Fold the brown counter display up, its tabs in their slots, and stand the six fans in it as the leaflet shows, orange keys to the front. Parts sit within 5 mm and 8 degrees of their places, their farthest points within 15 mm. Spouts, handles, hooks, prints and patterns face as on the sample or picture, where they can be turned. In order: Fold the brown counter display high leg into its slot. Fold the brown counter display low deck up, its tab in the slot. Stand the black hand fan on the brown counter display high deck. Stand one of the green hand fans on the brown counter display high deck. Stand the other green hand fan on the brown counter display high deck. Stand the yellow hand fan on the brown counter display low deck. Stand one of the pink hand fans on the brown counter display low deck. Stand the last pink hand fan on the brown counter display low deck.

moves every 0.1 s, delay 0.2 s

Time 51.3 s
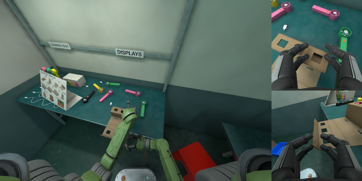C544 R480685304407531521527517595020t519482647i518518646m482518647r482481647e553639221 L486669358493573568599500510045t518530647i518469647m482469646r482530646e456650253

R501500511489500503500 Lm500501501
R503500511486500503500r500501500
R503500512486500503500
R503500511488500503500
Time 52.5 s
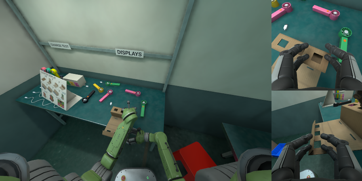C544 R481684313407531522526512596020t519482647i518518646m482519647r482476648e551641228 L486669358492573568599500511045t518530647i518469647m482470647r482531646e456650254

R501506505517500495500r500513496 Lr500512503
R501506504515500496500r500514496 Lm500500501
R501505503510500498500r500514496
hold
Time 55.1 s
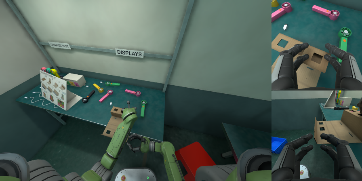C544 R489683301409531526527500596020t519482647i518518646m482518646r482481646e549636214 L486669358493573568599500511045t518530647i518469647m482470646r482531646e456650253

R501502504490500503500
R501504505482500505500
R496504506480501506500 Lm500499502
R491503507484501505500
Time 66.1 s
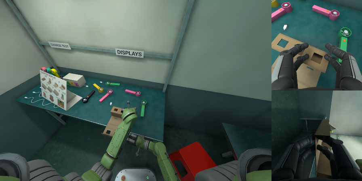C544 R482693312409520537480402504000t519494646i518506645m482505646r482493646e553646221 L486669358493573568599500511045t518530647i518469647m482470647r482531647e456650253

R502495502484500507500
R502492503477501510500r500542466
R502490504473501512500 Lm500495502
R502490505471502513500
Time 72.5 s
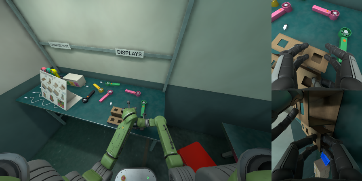C544 R488683333414549515549587493000t518495645i518507647m482508648r482495645e548632250 L486668358493573568599500511045t518530647i518469647m482469647r482530647e456651254

R502505504492500500500
R502505504493500500500i499457461m499452455
R501505502494500500500
R501505501
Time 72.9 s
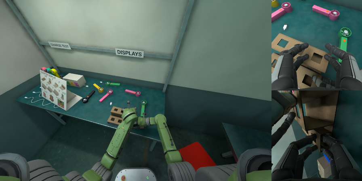C544 R488683335413548512547587486000t519494645i518506646m482509648r482496645e548632254 L486668358493573568599500511045t518530647i518469647m482469647r482530647e456651254

Rt500527484i499458462m499451454r499535476 Lr500518502
Lr500518501
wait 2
R500505499 Lm500492502
hold
R500505498
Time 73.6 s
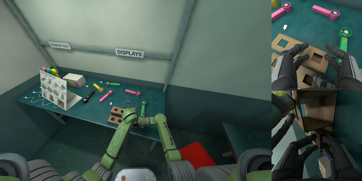C544 R488683335413548511546588485000t518494645i518506646m482509648r482496645e548632254 L486669358493573568599500511045t518530647i518469647m482470646r482531646e456651254

R500505497t501527485i499458462m499451453r499534477
Lr500517502
hold
hold
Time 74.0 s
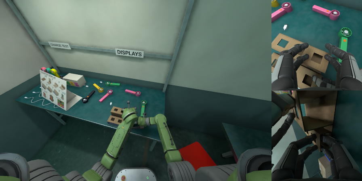C544 R488683334413548512546588485000t518494645i518506646m482509648r482496645e548632254 L486669358493573568599500511045t518530647i518469647m482470646r482531646e456651254

R500507499 Lr500516503
R500508499
R500509499i499458462m499451452r499534477 Lm500492502
R500511499 Lm500492502
hold
R500511498t500531479i500460466m500454462r500540467
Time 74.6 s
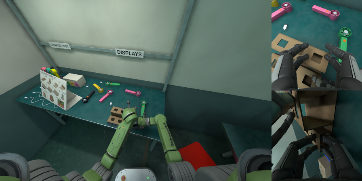C544 R488683334413547512546588486000t519493645i518505646m482509648r482495645e548632254 L486669358493573568599500511045t518530647i518469647m482469646r482531646e456651254

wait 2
R500509498
R500507498
R500506498499500497500
R500505498501500497500
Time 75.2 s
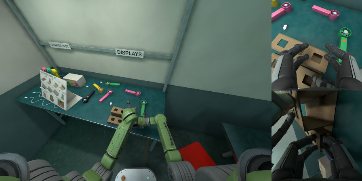C544 R488683334413547512546588485000t518494644i518506646m482509648r482496645e548632254 L486669358493573568599500511045t518530647i518469647m482469646r482531646e456651254

hold
R501505500
R501505501496500499500t500529481i500458464r500539468
R502506502494500500500 Lm500493503
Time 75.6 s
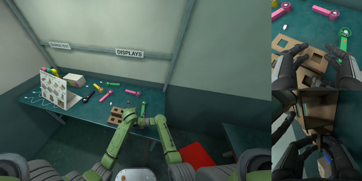C544 R488683334413548513547587487000t518495644i518506647m482509648r482496645e548632253 L486668358493573568599500511045t518530647i518469647m482469646r482531646e456651254

R502507503492500500500
R502507502492500500500
Ri500459466m500453461r500538469 Lm500492502
R501507500495499499500
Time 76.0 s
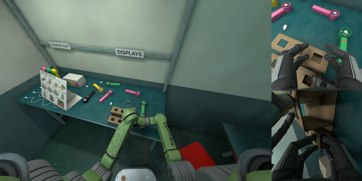C544 R488683335413547510545587483000t518494644i518506646m482510649r482497645e548632256 L486668358493573568599500511045t518530647i518469647m482470647r482531647e456651254

hold
hold
R500507498
R500507496
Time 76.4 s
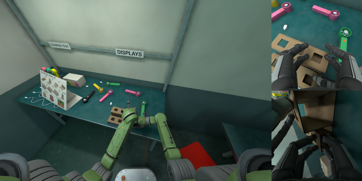C544 R488683335412547509545587481000t518494644i518506646m482511649r482497645e548632256 L486668358493573568599500511045t518530647i518469647m482470647r482531647e456651254

R500506496 Lr500516502
R500506496498499498500
R500505496500499498500m500452460r500536471
R500505496503499497500
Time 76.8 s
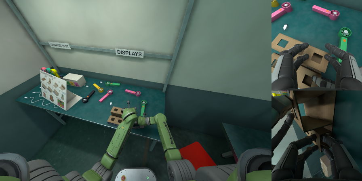C544 R488683334412547510545587481000t518494644i518506646m482511649r482498645e548632255 L486668358493573568599500511045t518530647i518469647m482470647r482531647e456651254

R500504497504500497500
R500504498504500497500i500458464r500537470
hold
R501504500
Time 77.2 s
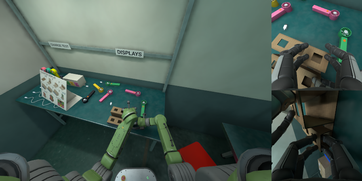C544 R487683333413548513547587487000t518495644i518507647m482510648r482497644e548632251 L486668358493573568599500511045t518530647i518469647m482470647r482531647e456651254

hold
hold
R502504502
R502503503
R502503503
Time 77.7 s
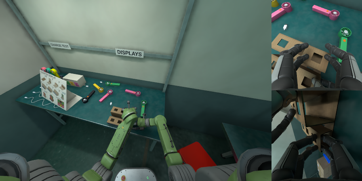C544 R487683333414549513547587488000t518495644i518507647m482510648r482497644e548632251 L486668358493573568599500511045t518530647i518469647m482470647r482531647e456651254

Rt501528482m500452459r500537471
Lr500515502
hold
hold
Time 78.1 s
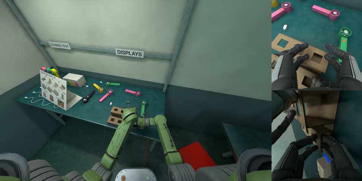C544 R488683333414549513547587488000t518496644i518507647m482510648r482497644e548632252 L486668358493573568599500511045t518530647i518469647m482470647r482531647e456651254

R501504502
R502504503498500499500 Lm500491501
R502504503497500499500
R502505503495500499500
R502505503495500500500i500456462 Lm500492502r500516502
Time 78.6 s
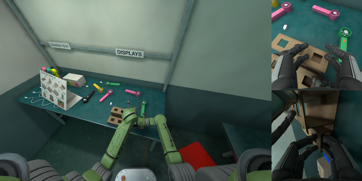C544 R488683334413548512547587487000t518496644i518507647m482510648r482496644e548632253 L486668358493573568599500511045t518530647i518469647m482469646r482531647e456651254

R502505504494500500500
hold
R502505503
Lm500492502
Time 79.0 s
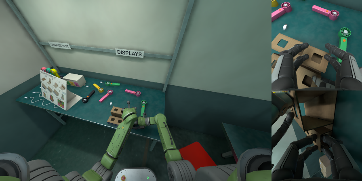C544 R488683334413548509546587482000t518495644i518507647m482510648r482497644e548632256 L486669358493573568599499510045t518530647i518469647m482469646r482531646e456651254

hold
Rt500522488i500464474m500461473r500529481
R502504503t500508496i500486493m500485493r500511494
R502503503t500499500i500501500m500501500r500499500
Rt500499500m500501500r500499500
Rt500499500i500502500m500502500r500498500 Lm500492503r500515502
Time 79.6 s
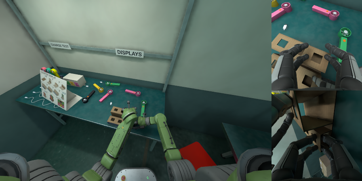C544 R488683334413548509546587482000t518494645i518507647m482510649r482496645e548632256 L486669358493573568599499510045t518530647i518469647m482469646r482531646e456651254

R505501502t500499499i500502499m500502499r500498499
R509499501t501496500i500507500m500506499r500493500 L499518499
R514496500t501490500i500510499m500509498r500489501 L499513499
R517491500t501494501i500504500m500502499r500494502 L499506499
